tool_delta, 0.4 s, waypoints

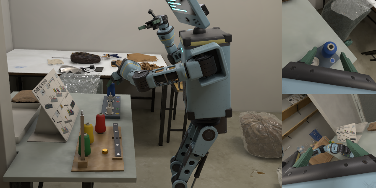R 50 214 1987, -52 13 -84, -75 41 53, 110. L -157 600 1884, -46 76 46, 70 -1 71, 76. Base. Camera 724, 2 33 94, 100 -5 0

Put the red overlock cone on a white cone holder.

R500500500 L430403404501500499500 B500500500
